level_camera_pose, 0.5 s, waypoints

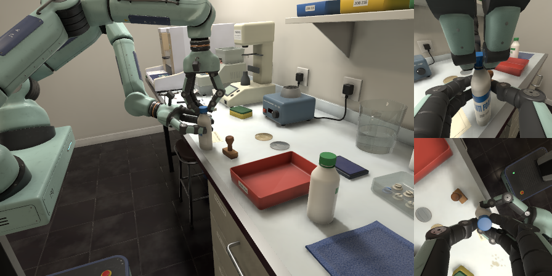R -25 249 816, 0 100 0, -97 0 24, 16, tips 0 -20 175, 15 22 177, -15 15 177. L -28 319 810, 88 24 -41, -42 0 -91, 26, tips 0 24 174, 15 -23 177, -15 -26 178. Camera 401, -3 41 91, 100 6 0
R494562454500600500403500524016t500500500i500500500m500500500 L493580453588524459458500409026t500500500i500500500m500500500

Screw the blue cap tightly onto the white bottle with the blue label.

R494562454500600500403500525020t500498500i500502500m500502501 L493579453589524460459500409030t500502500i500497500m500498500
